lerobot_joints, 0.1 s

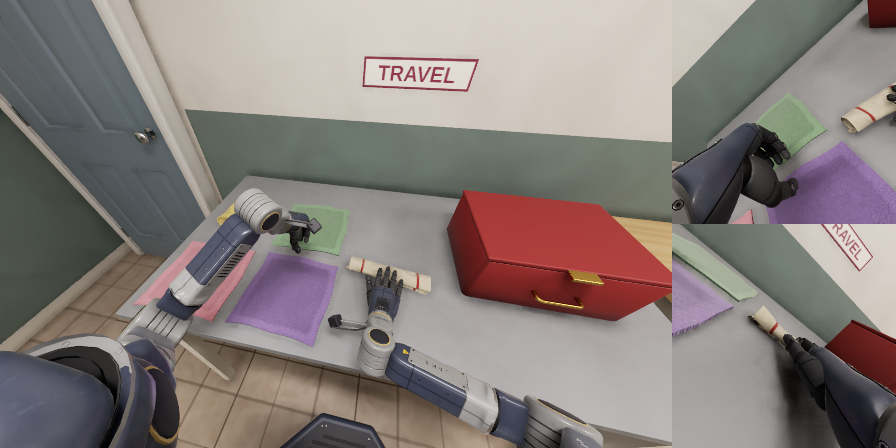R joints 34 33 -107 97 -28 -80 88, 472 -37 765, 39 -5 -92, 91 -11 39, 29, tips 56 104 74, 27 143 97, 4 154 102, -18 146 97, -40 123 85. L joints 48 51 -61 106 35 -89 27, 521 203 926, 0 -1 -100, -100 9 0, 28, tips 15 -25 124, 21 -68 125, 4 -69 125, -12 -69 121, -27 -71 110. Torso joints 539. Base. Head 12 43. Camera 114 17 1406, 72 15 -68, 20 -98 0
{"right_j1.pos": 34.0, "right_j2.pos": 33.3, "right_j3.pos": -106.5, "right_j4.pos": 96.8, "right_j5.pos": -28.3, "right_j6.pos": -80.3, "right_j7.pos": 88.2, "right_grip.pos": 30, "right_thumb_x.pos": 55.7, "right_thumb_y.pos": 103.9, "right_thumb_z.pos": 74.5, "right_index_x.pos": 26.9, "right_index_y.pos": 142.8, "right_index_z.pos": 97.4, "right_middle_x.pos": 4.5, "right_middle_y.pos": 153.5, "right_middle_z.pos": 101.6, "right_ring_x.pos": -17.6, "right_ring_y.pos": 145.9, "right_ring_z.pos": 96.7, "right_little_x.pos": -40.1, "right_little_y.pos": 122.6, "right_little_z.pos": 85.2, "left_j1.pos": 47.9, "left_j2.pos": 51.2, "left_j3.pos": -61.3, "left_j4.pos": 105.9, "left_j5.pos": 35.4, "left_j6.pos": -89.4, "left_j7.pos": 26.8, "left_grip.pos": 29, "left_thumb_x.pos": 15.1, "left_thumb_y.pos": -25.2, "left_thumb_z.pos": 124.5, "left_index_x.pos": 21.0, "left_index_y.pos": -68.4, "left_index_z.pos": 125.0, "left_middle_x.pos": 3.9, "left_middle_y.pos": -68.6, "left_middle_z.pos": 125.0, "left_ring_x.pos": -12.4, "left_ring_y.pos": -68.7, "left_ring_z.pos": 121.1, "left_little_x.pos": -27.3, "left_little_y.pos": -70.8, "left_little_z.pos": 109.6, "t1.pos": 539.3, "forward.pos": 0.0, "left.pos": 0.0, "turn_left.pos": 0.0, "pan.pos": 11.6, "tilt.pos": 42.6}

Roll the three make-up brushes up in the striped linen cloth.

{"right_j1.pos": 34.5, "right_j2.pos": 32.8, "right_j3.pos": -106.9, "right_j4.pos": 97.2, "right_j5.pos": -27.0, "right_j6.pos": -80.6, "right_j7.pos": 87.6, "right_grip.pos": 15, "right_thumb_x.pos": 55.8, "right_thumb_y.pos": 104.1, "right_thumb_z.pos": 74.6, "right_index_x.pos": 27.0, "right_index_y.pos": 138.8, "right_index_z.pos": 100.8, "right_middle_x.pos": 4.3, "right_middle_y.pos": 147.2, "right_middle_z.pos": 108.8, "right_ring_x.pos": -17.9, "right_ring_y.pos": 142.5, "right_ring_z.pos": 100.0, "right_little_x.pos": -39.5, "right_little_y.pos": 122.1, "right_little_z.pos": 85.9, "left_j1.pos": 47.8, "left_j2.pos": 51.3, "left_j3.pos": -61.3, "left_j4.pos": 105.8, "left_j5.pos": 35.5, "left_j6.pos": -89.4, "left_j7.pos": 26.8, "left_grip.pos": 29, "left_thumb_x.pos": 15.3, "left_thumb_y.pos": -24.8, "left_thumb_z.pos": 124.6, "left_index_x.pos": 21.0, "left_index_y.pos": -68.4, "left_index_z.pos": 125.0, "left_middle_x.pos": 4.1, "left_middle_y.pos": -68.7, "left_middle_z.pos": 124.9, "left_ring_x.pos": -12.8, "left_ring_y.pos": -69.1, "left_ring_z.pos": 122.0, "left_little_x.pos": -27.2, "left_little_y.pos": -70.8, "left_little_z.pos": 109.7, "t1.pos": 539.0, "forward.pos": -0.2, "left.pos": 0.1, "turn_left.pos": 0.0, "pan.pos": 11.6, "tilt.pos": 42.6}
